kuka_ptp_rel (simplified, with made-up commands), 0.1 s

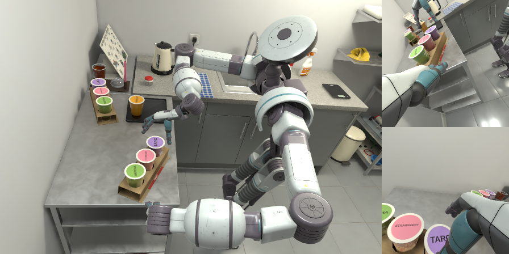R joints 103 18 -96 122 39 -97 127, 590 144 1074, 19 24 -95, 94 -32 11, 119, tips 21 -14 152, 30 127 154, 5 130 155. L joints 35 89 -30 94 117 -68 -75, 519 608 990, -4 13 -99, -33 94 14, 35, tips 73 -128 92, 37 -177 120, 6 -190 126. Torso joints 522. Base. Camera 502 1147 1978, -6 -77 -63, -99 -4 14

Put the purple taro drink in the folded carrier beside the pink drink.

R: PTP_REL {A1 0.85, A2 1.56, A3 0.90, A4 2.11, A5 1.19, A6 -0.78, A7 -0.10}
L: PTP_REL {A1 0.00, A2 0.10, A3 0.01, A4 0.05, A5 0.10, A6 0.05, A7 -0.03}
L: GRIP(35.6)
